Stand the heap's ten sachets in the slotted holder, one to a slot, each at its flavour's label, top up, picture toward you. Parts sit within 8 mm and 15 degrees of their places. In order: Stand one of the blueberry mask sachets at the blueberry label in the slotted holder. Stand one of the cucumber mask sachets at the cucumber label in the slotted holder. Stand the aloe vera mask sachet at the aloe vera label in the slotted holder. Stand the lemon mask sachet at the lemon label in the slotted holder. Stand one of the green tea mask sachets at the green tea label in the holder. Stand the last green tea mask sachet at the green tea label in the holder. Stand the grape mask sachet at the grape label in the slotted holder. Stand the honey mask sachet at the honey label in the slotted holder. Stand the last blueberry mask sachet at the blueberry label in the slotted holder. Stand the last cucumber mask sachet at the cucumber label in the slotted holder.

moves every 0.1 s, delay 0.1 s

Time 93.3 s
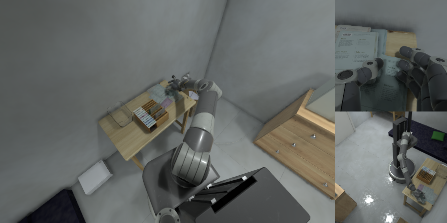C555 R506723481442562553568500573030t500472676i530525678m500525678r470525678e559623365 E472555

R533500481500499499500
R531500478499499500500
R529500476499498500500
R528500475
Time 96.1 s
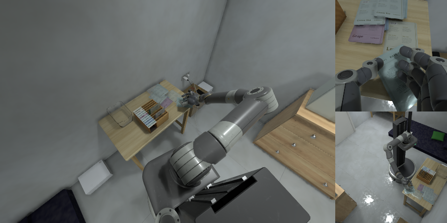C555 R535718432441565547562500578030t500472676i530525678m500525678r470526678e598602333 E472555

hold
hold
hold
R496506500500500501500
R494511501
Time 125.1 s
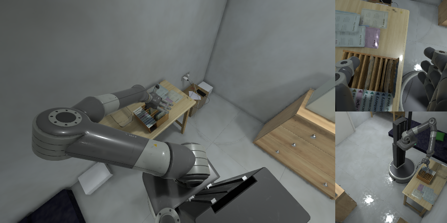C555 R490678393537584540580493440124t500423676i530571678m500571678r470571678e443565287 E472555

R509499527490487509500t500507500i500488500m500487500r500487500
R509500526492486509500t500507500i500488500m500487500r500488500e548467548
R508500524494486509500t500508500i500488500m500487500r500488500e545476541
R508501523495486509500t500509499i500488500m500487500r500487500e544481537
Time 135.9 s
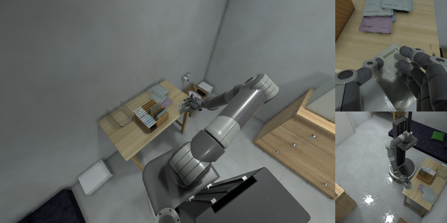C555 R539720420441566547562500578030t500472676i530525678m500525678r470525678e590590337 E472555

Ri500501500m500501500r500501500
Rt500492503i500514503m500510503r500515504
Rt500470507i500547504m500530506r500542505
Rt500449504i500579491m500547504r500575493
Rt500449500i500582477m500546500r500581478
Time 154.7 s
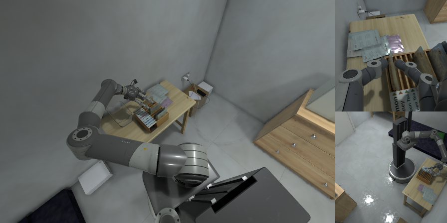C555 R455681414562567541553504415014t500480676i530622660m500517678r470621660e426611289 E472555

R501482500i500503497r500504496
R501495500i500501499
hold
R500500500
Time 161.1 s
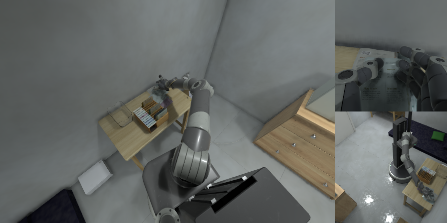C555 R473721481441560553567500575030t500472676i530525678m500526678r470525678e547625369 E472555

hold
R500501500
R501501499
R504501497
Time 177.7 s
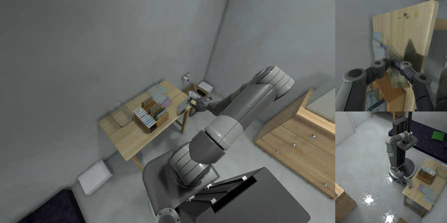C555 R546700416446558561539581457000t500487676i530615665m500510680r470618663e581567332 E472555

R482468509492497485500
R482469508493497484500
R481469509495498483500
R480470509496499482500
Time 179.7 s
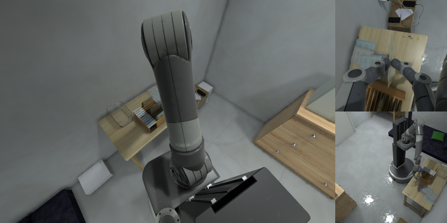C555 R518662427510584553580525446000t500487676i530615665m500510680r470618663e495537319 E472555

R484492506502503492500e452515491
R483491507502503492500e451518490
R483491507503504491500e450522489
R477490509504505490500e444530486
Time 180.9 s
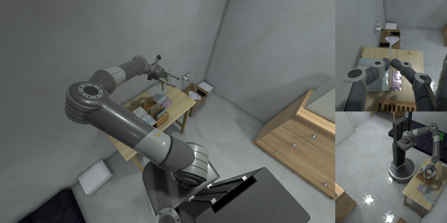C555 R493651437549565558574505433000t500487676i530615665m500510680r470617663e441575305 E472555

hold
hold
hold
hold
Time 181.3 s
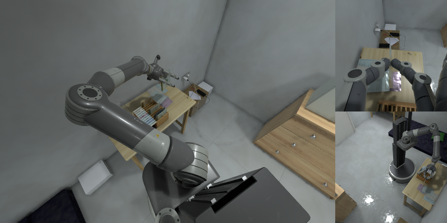C555 R493651437549565559574505433000t500487676i530615665m500510680r470617663e441575305 E472555

hold
hold
hold
hold
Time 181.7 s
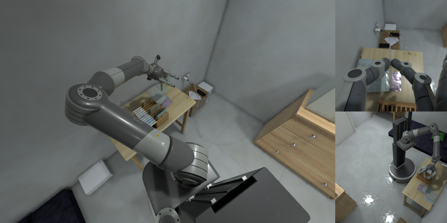C555 R493651437549565559574505433000t500487676i530615665m500510680r470617663e441575305 E472555

hold
R496501497498501502500
R491501493496503503500
R487502488496503504500
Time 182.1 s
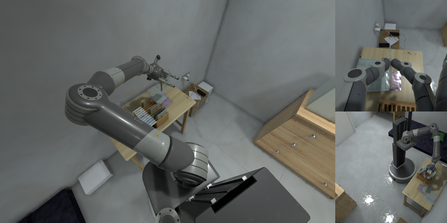C555 R491651436548567557573505432000t500487676i530615665m500510680r470617663e442574305 E472555

R483504485496503504500
R479505481496503504500
R475506478496503503500
R473507475496504503500
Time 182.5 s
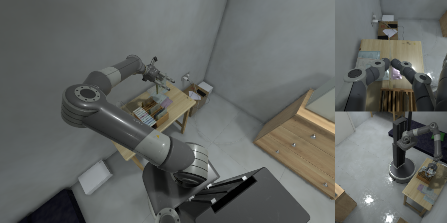C555 R483653429546573550570505428000t500487676i530615665m500510680r470617663e440573299 E472555

R472508474496504504500
R472508475497502503500
R474508476498501501500
R477507479
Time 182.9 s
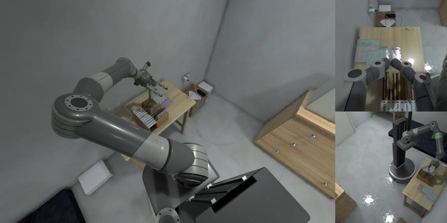C555 R471656417545577545566505425000t500487676i530615665m500510680r470617663e437574290 E472555

R481506483
R486504487
R490503490e500498493
R495501495e502497497
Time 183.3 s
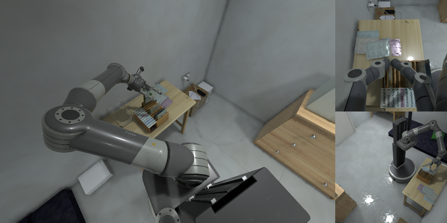C555 R463659410546577545566504425000t500487676i530615665m500510680r470617663e436576285 E472555

Re501499500
hold
R500500500
hold
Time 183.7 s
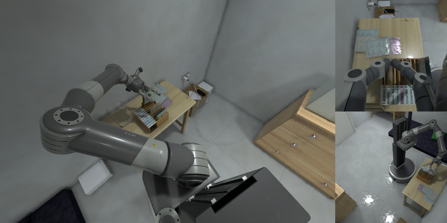C555 R462659409546577544566504425000t500487676i530615665m500510680r470617663e436575285 E472555

R500500500
hold
hold
hold
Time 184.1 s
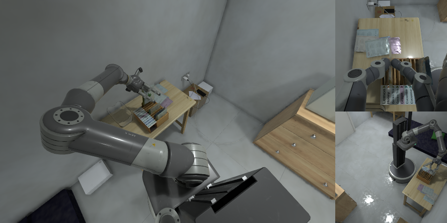C555 R462659409546577544566504425000t500487676i530615665m500510680r470617663e436575285 E472555

hold
hold
hold
R500503500
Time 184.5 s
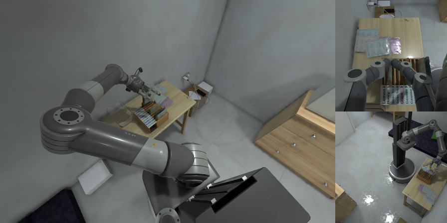C555 R462659409546577544566504425000t500487676i530615665m500510680r470617663e436575285 E472555

R500507499500499500500
R501510499
R501511499500499500500
R500512499
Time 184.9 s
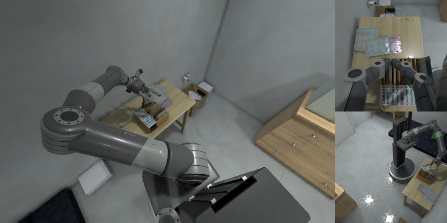C555 R463662409545577545567504426000t500487676i530615665m500510680r470617663e435577285 E472555

R500513499
R501511499
R501509499
R500508499
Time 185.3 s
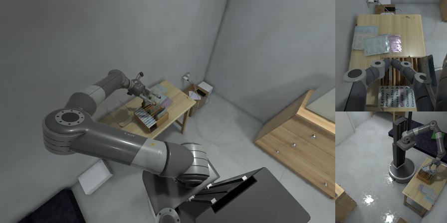C555 R463667409545577545567504426000t500487676i530615665m500510680r470617663e434579285 E472555

R500508500
R500509500
R501509500
R502507501
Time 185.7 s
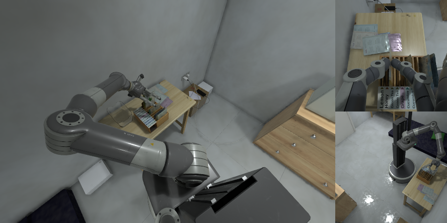C555 R463671408545577545567504426000t500487676i530615665m500510680r470617663e433581286 E472555

R504505503
R505504505
R506503506
R504503504
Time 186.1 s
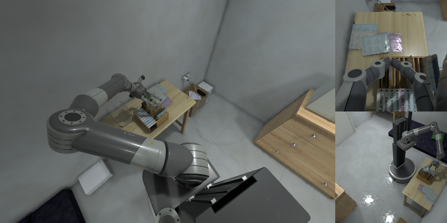C555 R464674410545577545567504426000t500487676i530615665m500510680r470617663e433582288 E472555

R502504502
R501506500
R500508499
R498510496
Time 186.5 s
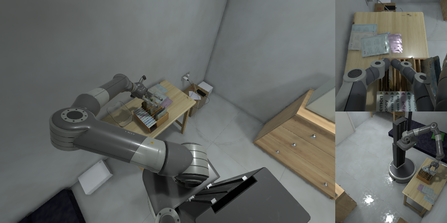C555 R465676411545577545567504426000t500487676i530615665m500510680r470617663e433583289 E472555

R496510493
R493511490
R492510490
R495506494
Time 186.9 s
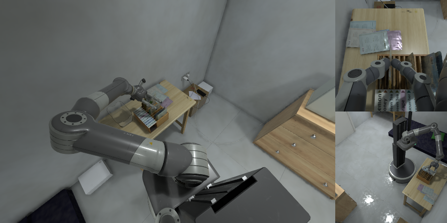C555 R463681407545577545567504426000t500487676i530615665m500510680r470617663e431586286 E472555

R499502498
hold
hold
Ri500505496m500493497
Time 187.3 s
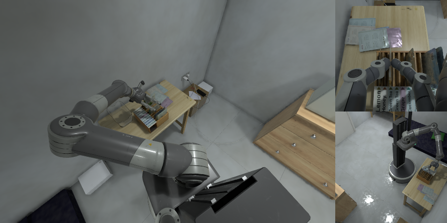C555 R462682406545577545567504426000t500487676i530615665m500510680r470617663e431586286 E472555

Rt500501499i500509493m500496497r500502498
Rt500496500m500503498r500505496
Rt500493499i500507493m500507498r500507494
Rm500509499
Ri500502498m500507500
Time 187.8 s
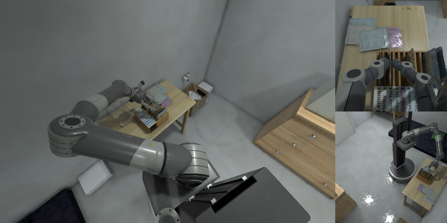C555 R462682406545577545567504426006t500483676i530623658m500513678r470623659e431586286 E472555

Rt500498500m500503500
hold
R500497500
R500485500
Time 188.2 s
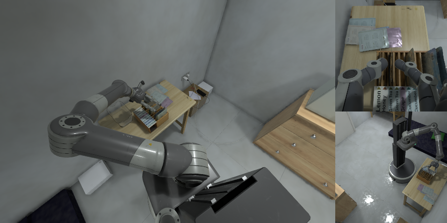C555 R462681406545577545567504426014t500481676i530625657m500518678r470625657e431586286 E472555

R500475500
R501481499
R500494500
R500500501500500500500
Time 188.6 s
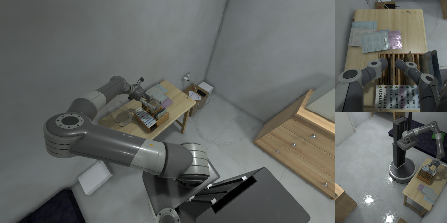C555 R462674406545577545567504426014t500481676i530625657m500518678r470625657e432582284 E472555

hold
hold
hold
Rt500499500
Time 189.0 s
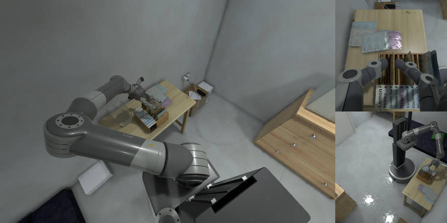C555 R462674406545577545567504426014t500481676i530625657m500518678r470625657e433582284 E472555

Rt500489504i500495504m500510503r500495504
Rt500470508i500485512m500533507r500485512
Rt500442504i500474517m500549506r500474517
Rt500440498i500471517m500558498r500472517
Rt500450493m500538495r500478511
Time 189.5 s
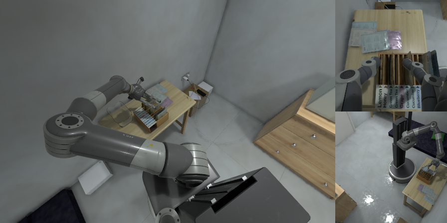C555 R462674407545577545567504426085t500446684i530607670m500554686r470607670e433582284 E472555

Rt500472493m500528493
Rr500495502
Rt500495498i500498501
R501500501499499501500t500502499i500494501m500498499r500495501
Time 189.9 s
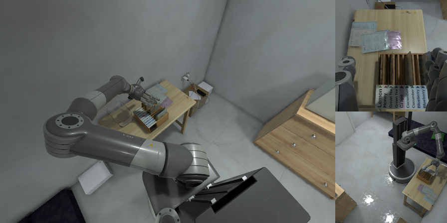C555 R462674406545577545567504426152t500409677i530592677m500589679r470591678e433582284 E472555

R502499506495494503500t500510499i500487500m500489499r500487500
R504499512492489505500t500510499i500487500m500489500
R506500515491487507500t500510499i500489499m500489499r500490499
R506499515491486508500t500508500i500488500m500489500r500489500
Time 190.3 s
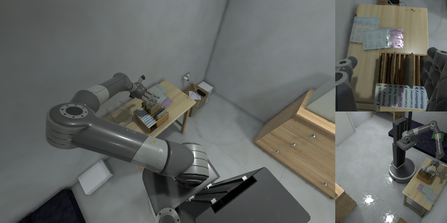C555 R463674410536583543575502434137t500418676i530578678m500579678r470578678e440570294 E472555

R505498515491485509500t500507500i500488500m500488500r500488500
R505499515492485510500t500506500i500487500m500488500r500488500
R506500515493486510500t500507499i500488500m500488500r500488500
R505500515495486509500t500507499i500488500m500488500r500488500
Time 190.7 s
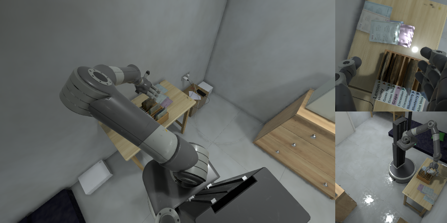C555 R465674417516591537588505452116t500426676i530564678m500565678r470565678e458555310 E472555

R504501514496486509500t500508499i500487500m500488500r500488500
R505503513497486509500t500509500i500488500m500488500r500488500
R505504512498486508500t500510500i500488500m500488500r500488500
R504504512500486507500t500511500i500488500m500488500r500488500
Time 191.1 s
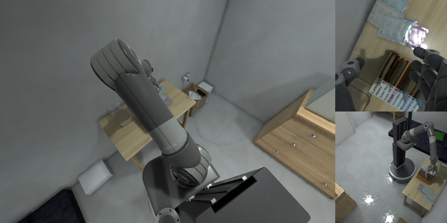C555 R466675423497594534595513471093t500435676i530550678m500551678r470551678e475549323 E472555

R504504511501486507500t500511500i500488500m500488500r500488500
R504504511501487507500t500511500i500488500m500488500r500488500
R504505511502488507500t500511500i500488500m500488500r500488500
R504506510503488506500t500512500i500488500m500488500r500488500
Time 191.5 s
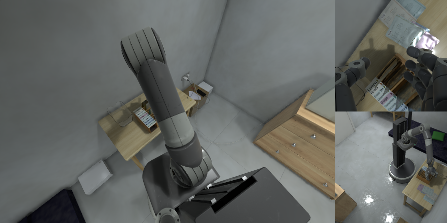C555 R467677428481593533597523491067t500446676i530536678m500537678r470537678e490548332 E472555

R504506509504487505500t500512500i500495500m500495500r500494500
R504506509504487505500t500512500i500495500m500495500r500495500e537504518
R503507509505488504500t500512500m500496500r500496500e537506517
R503507509506488504500t500512500e535507516
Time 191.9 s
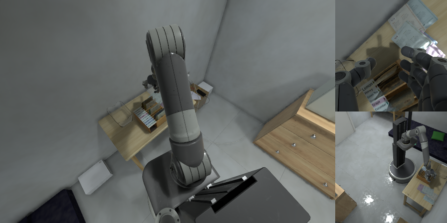C555 R469679432469589533595529511046t500459676i530528678m500529678r470528678e505549340 E472555

R503507508506488504500t500504500i500499500m500499500r500499500e534509516
R503507508506488504500i500499500m500498500r500499500e535511515
R503508509506488503500t500503500m500499500e536513515
R503509509507488503500t500505500e536515515
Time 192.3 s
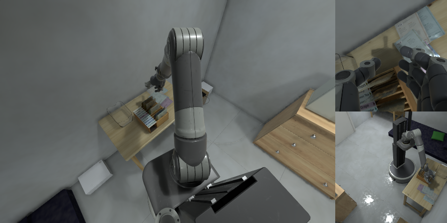C555 R470682436459584535590531532037t500466676i530526678m500526678r470526678e519554347 E472555

R503509509508488503500e537518514
R504510510508487502500t500501500
R504510510509487502500t500501500r500499500
R503512511510486503500t500502500m500501500r500501500
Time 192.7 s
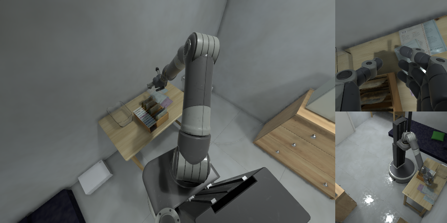C555 R471686441450579535581528552032t500470676i530525678m500525678r470525678e534562353 E472555

R504513512510486502500r500501500
R504514513510486502500
R503515513511486502500
R505517514511486502500
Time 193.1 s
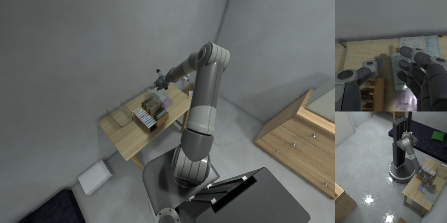C555 R472691446440572535566520572031t500472676i530525678m500526678r470526678e547576358 E472555

R506518516511486501500r500499500
R505519517512486501500
R504521519512486501500
R505521519511487501500
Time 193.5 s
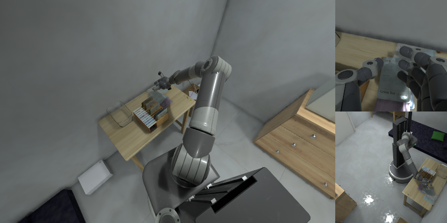C555 R474699454431565533548507587031t500472676i530525678m500526678r470525678e554593363 E472555

R503513511507492501500
R501504503
hold
hold
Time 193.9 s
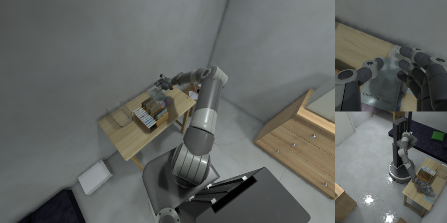C555 R475704458427561531539500592031t500472676i530525678m500526678r470525678e554600365 E472555

R503512491
R506522482500500499500
R507526480
R506524484499499500500
